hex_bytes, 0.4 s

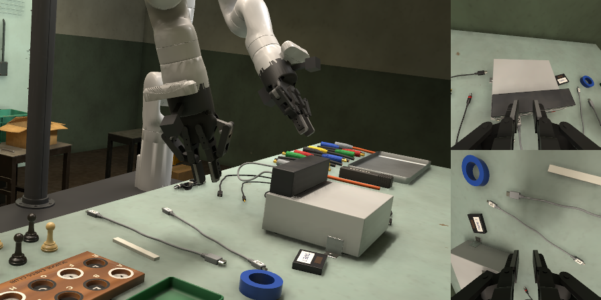R -10 210 893, 32 95 5, -88 28 38, 21. L 179 140 1103, 45 70 -56, -62 -21 -76, 21. Camera 340, 2 19 98, 99 -11 0

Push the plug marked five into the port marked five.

94D5C69728439B9374BFE7A46D97206ED770879BFD
